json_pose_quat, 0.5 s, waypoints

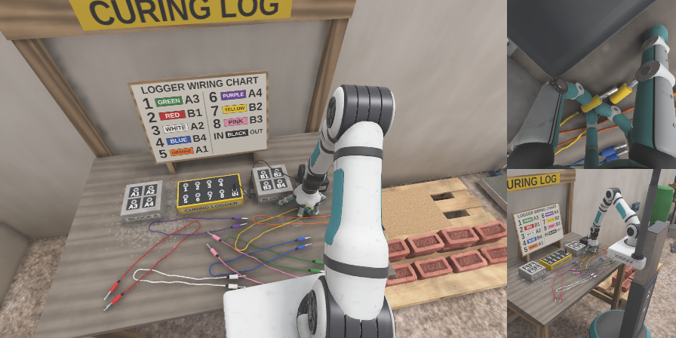R 507 -132 1, 1 0 -100, -100 2 -1, 11, tips 0 -14 132, 105 -34 136, 7 11 131, -8 12 132, -105 -34 136. Base. Camera 18 172 896, 63 -12 -76, -18 -98 0
{"arm": {"position": [0.507, -0.132, 0.001], "rotation": [0.003, -0.699, 0.715, -0.002], "gripper": 0.011, "thumb": [0.000, -0.014, 0.132], "index": [0.105, -0.034, 0.136], "middle": [0.007, 0.011, 0.131], "ring": [-0.008, 0.012, 0.132], "little": [-0.105, -0.034, 0.136]}, "base": [0.000, 0.000, 0.000]}

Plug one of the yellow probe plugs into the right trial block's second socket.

{"arm": {"position": [0.506, -0.132, 0.069], "rotation": [0.000, -0.703, 0.712, -0.001], "gripper": 0.000, "thumb": [0.000, -0.007, 0.128], "index": [0.096, -0.031, 0.143], "middle": [0.006, 0.008, 0.129], "ring": [-0.005, 0.007, 0.128], "little": [-0.100, -0.032, 0.140]}}
